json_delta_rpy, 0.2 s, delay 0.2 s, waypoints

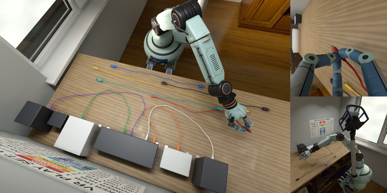R 501 565 894, 36 74 -56, -37 -44 -82, 0, tips 0 -4 142, 9 2 144, -10 2 144. Base. Camera 794 190 1649, -38 -18 -91, -31 95 -6

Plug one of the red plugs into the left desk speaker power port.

{"arm": {"position": {"x": 37.6, "y": -67.0, "z": -3.9}, "rotation": {"roll": -3.3, "pitch": -1.3, "yaw": -22.1}, "grip": 0.19, "thumb": {"thumb_x": 0.0, "thumb_y": 17.4, "thumb_z": -12.7}, "index": {"index_x": -32.0, "index_y": -15.0, "index_z": -28.0}, "middle": {"middle_x": 31.0, "middle_y": -13.9, "middle_z": -27.0}}, "base": {"forward": 0.1, "left": 0.7, "turn_left": 0.0}}
